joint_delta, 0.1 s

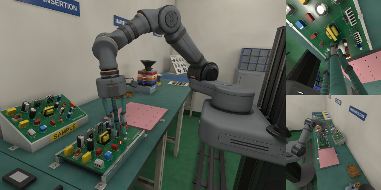R joints 39 -86 41 83 -15 74 -75, 430 204 55, -15 -2 -99, 98 14 -16, 25. Torso joints 661. Base. Camera 152 669 353, 36 -89 -28, -92 -39 5

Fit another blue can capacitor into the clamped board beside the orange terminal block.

R496505490500495512498500 B500500500
